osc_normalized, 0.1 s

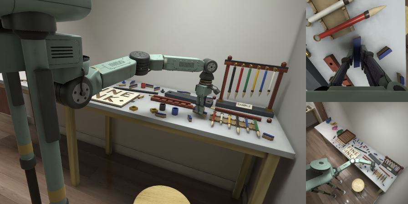R 882 -154 846, 0 0 -100, -100 3 0, 17. Base. Camera -35 -592 1243, 71 61 -36, 68 -73 8

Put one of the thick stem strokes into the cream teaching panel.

[-0.023, 0.044, 0.110, -0.001, 0.000, 0.075, 1.00, 0.000, 0.000, 0.000]
